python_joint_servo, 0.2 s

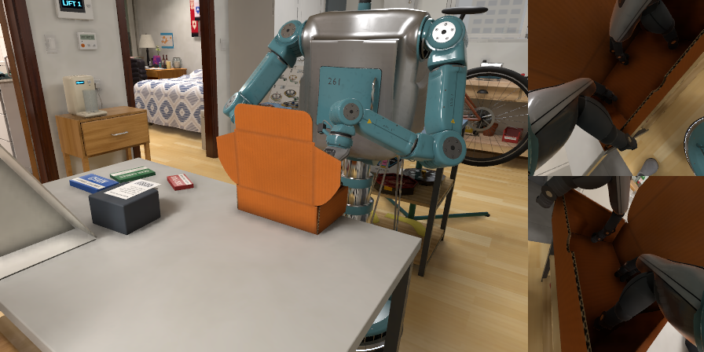R joints 38 26 -59 102 30 -60 17, 454 -42 16, 2 1 -100, 73 68 2, 87, tips 14 -6 124, 21 97 126, 4 96 125. L joints 26 14 -42 113 9 -103 36, 396 92 39, -27 10 -96, -95 12 28, 85, tips 15 1 125, 21 -96 126, 5 -101 125. Torso joints 331. Base. Camera 1199 476 415, -76 -56 -34, -60 80 1
right.servo_j([0.665, 0.457, -1.022, 1.778, 0.522, -1.047, 0.291])
right.gripper.move(0.087)
right.move_thumb(0.014, -0.006, 0.124)
right.move_index(0.021, 0.097, 0.126)
right.move_middle(0.004, 0.096, 0.125)
left.servo_j([0.448, 0.242, -0.740, 1.967, 0.160, -1.790, 0.629])
left.gripper.move(0.085)
left.move_thumb(0.015, 0.001, 0.125)
left.move_index(0.021, -0.096, 0.126)
left.move_middle(0.005, -0.101, 0.125)
torso.move(0.331)
base.move(0.000, 0.000, 0.000)

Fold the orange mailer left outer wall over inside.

right.servo_j([0.654, 0.460, -1.027, 1.763, 0.519, -1.026, 0.284])
right.gripper.move(0.086)
right.move_thumb(0.015, -0.003, 0.125)
right.move_index(0.021, 0.096, 0.126)
right.move_middle(0.004, 0.098, 0.125)
left.servo_j([0.441, 0.261, -0.752, 1.983, 0.156, -1.774, 0.612])
left.gripper.move(0.084)
left.move_thumb(0.015, 0.000, 0.125)
left.move_index(0.021, -0.097, 0.126)
left.move_middle(0.004, -0.100, 0.126)
